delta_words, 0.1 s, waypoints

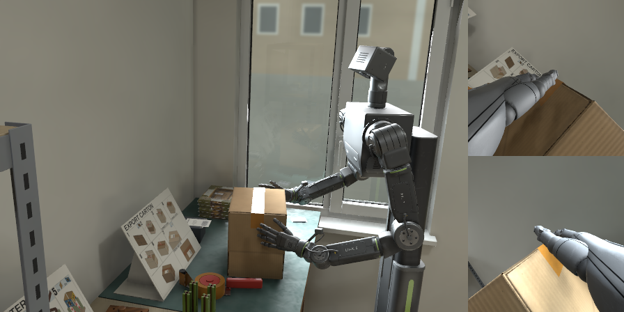R 181 681 1840, -39 0 -92, -88 -30 37, 29, tips 58 74 73, 27 112 89, 5 118 97, -18 111 93, -39 96 79. L 175 702 1551, -29 -4 96, 93 20 29, 28, tips 58 -74 73, 28 -113 89, 5 -116 99, -17 -110 94, -39 -96 78. Base. Camera 1714, 1 26 96, 100 -2 0

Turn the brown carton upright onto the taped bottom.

R right 18 down 27 away 10 tipnear 7 cw 1 tipright 3 close 1t500500500i500500500m500503497r500503497l500500500 L right 3 down 4 tipaway 1 open 1t500500500i500500500m500498497r500499499l500500500 B500500500
